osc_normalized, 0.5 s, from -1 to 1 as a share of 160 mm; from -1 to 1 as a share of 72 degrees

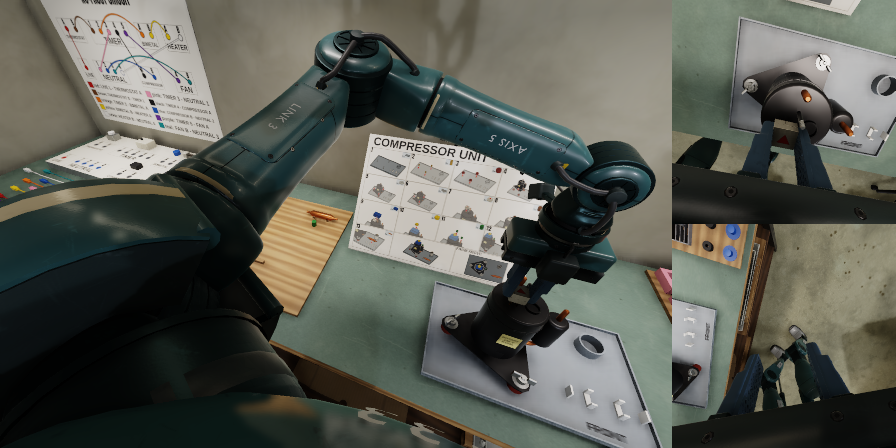R 366 -329 278, -1 0 -100, -57 -82 1, 48. L 476 64 185, 0 0 -100, 44 -90 0, 23. Base. Head 48 41. Camera 85 63 554, 50 56 -66, 75 -67 0

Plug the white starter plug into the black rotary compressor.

[0.000, 0.000, 0.000, 0.000, 0.000, 0.000, 0.13, 0.000, 0.000, -0.053, 0.000, 0.000, 0.000, 0.99, 0.000, 0.000, 0.000, 0.000, 0.000]
